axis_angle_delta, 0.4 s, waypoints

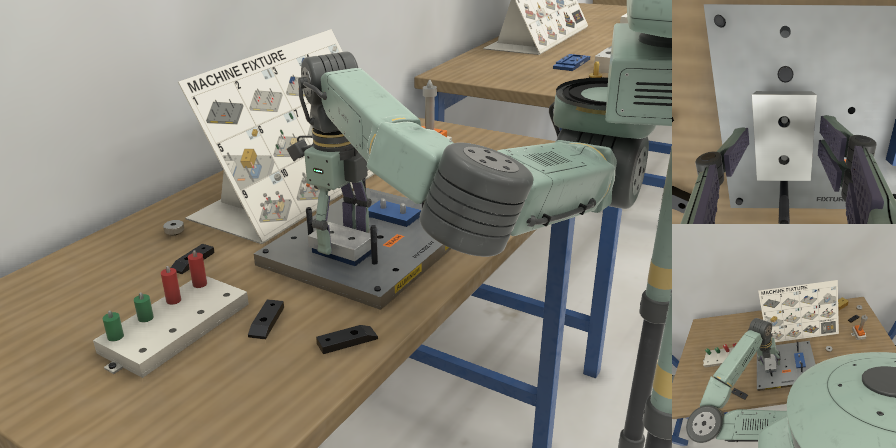R 593 71 58, 0 0 -100, -30 -96 0, 71. Base. Camera 241 1002 581, 32 -83 -45, -94 -33 -6

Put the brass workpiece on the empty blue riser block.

position: 3.9 1.0 9.0; rotation: -0.01 0.00 -1.00 24.0; gripper: 7.8
base: 0.0 0.0 0.0
